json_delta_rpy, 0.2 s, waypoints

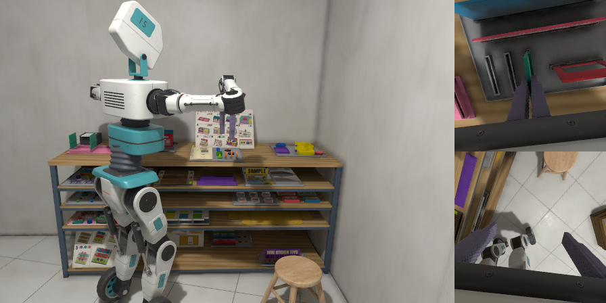R 348 -330 239, 0 0 -100, -48 -88 0, 128. L 425 449 100, 0 0 -100, 69 -72 0, 5. Base. Camera -847 -1344 565, 74 62 -26, 65 -76 2

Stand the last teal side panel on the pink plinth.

{"left": {"position": {"x": -0.9, "y": 0.6, "z": 10.5}, "rotation": {"roll": 0.1, "pitch": 0.0, "yaw": 0.0}, "grip": 0.00}}
